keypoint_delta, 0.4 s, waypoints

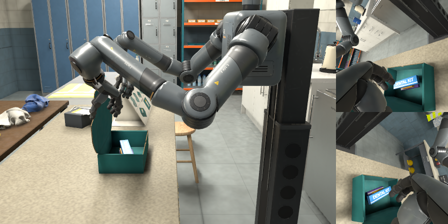R -210 305 1323, -35 92 -20, 66 8 -75, 68, tips 17 5 124, 27 89 125, 6 90 124, -16 89 121. L -216 300 987, -32 92 21, -69 -7 -72, 69, tips 17 -4 123, 27 -89 124, 6 -89 124, -16 -90 121. Base. Camera 1325, 0 29 96, 100 0 0

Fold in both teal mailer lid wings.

R476511484507501492494499508t500505500i500495500m500495500r500495500 L480519512508502508492500491t500494500i499505500m500504500r500505500 B500500500
